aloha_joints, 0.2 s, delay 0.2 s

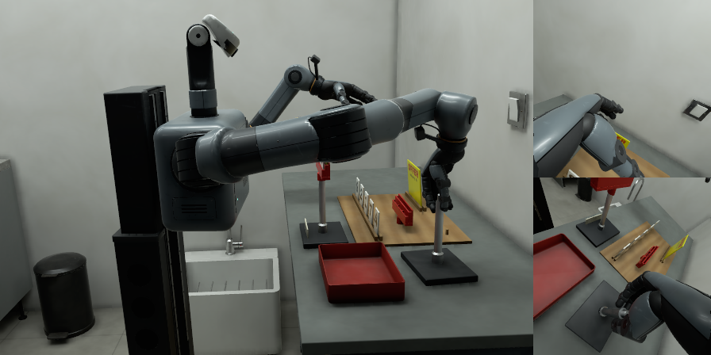R joints 96 45 -78 84 113 -79 -46, 590 -46 1008, 9 -36 -93, -22 90 -37, 19, tips 17 29 123, 25 64 124, 6 65 125, -14 62 121. L joints -14 58 59 122 -100 77 -112, 443 391 1187, 59 -59 -55, -71 -71 0, 96, tips 17 13 122, 29 -106 124, 6 -107 125, -18 -107 121. Torso joints 603. Base. Camera 326 -1173 1384, -11 96 -26, 99 10 -5
[-0.240, 1.017, 1.035, 2.129, -1.739, 1.345, -1.949, 1.00, 0.017, 0.013, 0.122, 0.029, -0.106, 0.124, 0.006, -0.107, 0.125, -0.018, -0.107, 0.121, 1.667, 0.787, -1.360, 1.474, 1.981, -1.386, -0.806, 0.20, 0.017, 0.029, 0.123, 0.025, 0.064, 0.124, 0.006, 0.065, 0.125, -0.014, 0.062, 0.121, 0.603, 0.000, 0.000, 0.000]

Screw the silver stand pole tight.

[-0.240, 1.015, 1.035, 2.129, -1.739, 1.344, -1.950, 1.00, 0.017, 0.013, 0.122, 0.029, -0.106, 0.124, 0.006, -0.107, 0.125, -0.018, -0.107, 0.121, 1.644, 0.702, -1.296, 1.400, 2.008, -1.638, -1.634, 0.19, 0.017, 0.030, 0.123, 0.025, 0.064, 0.125, 0.006, 0.064, 0.124, -0.014, 0.060, 0.121, 0.603, 0.000, 0.000, -0.001]
